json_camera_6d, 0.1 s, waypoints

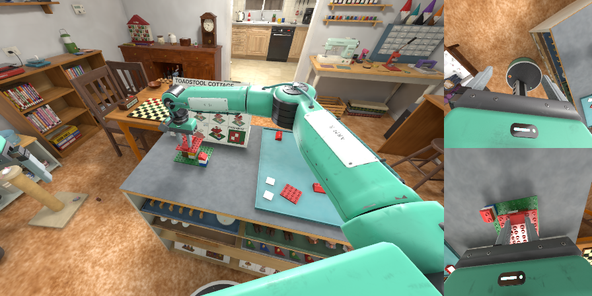R -158 -20 695, 1 72 69, -97 -17 18, 31. L -448 88 339, 0 73 68, 81 -39 43, 110. Base. Camera 561, 0 -73 -68
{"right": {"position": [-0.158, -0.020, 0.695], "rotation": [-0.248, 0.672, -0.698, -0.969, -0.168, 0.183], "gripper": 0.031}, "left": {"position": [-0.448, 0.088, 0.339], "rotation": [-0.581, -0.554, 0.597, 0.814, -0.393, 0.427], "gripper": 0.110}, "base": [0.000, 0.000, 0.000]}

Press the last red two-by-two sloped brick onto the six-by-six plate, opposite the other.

{"right": {"position": [-0.158, -0.019, 0.696], "rotation": [-0.250, 0.670, -0.699, -0.968, -0.169, 0.184], "gripper": 0.000}, "left": {"position": [-0.448, 0.088, 0.339], "rotation": [-0.581, -0.554, 0.596, 0.814, -0.393, 0.428], "gripper": 0.110}, "base": [0.000, 0.000, 0.001]}
